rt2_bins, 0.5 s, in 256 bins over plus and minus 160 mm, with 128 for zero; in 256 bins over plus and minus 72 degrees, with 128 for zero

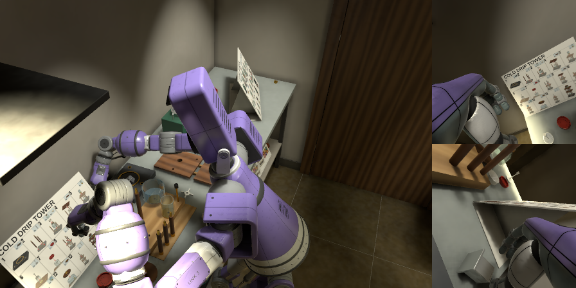R 640 -248 80, 37 4 -93, -11 99 0, 42, tips 15 18 124, 23 75 125, 6 76 125, -10 40 66. L 418 250 465, 0 0 -100, -99 15 0, 43, tips 15 -18 124, 24 -75 126, 6 -76 125, -10 -40 66. Base. Camera 36 869 1313, 6 -77 -64, -100 -8 1

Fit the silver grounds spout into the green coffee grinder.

0 127 128 101 128 128 130 167 128 132 128 128 125 128 128 124 128 128 128 128 128 128 128 128 128 128 143 128 128 128 128 128 128 128 128 128 128 128 128 128 128 128
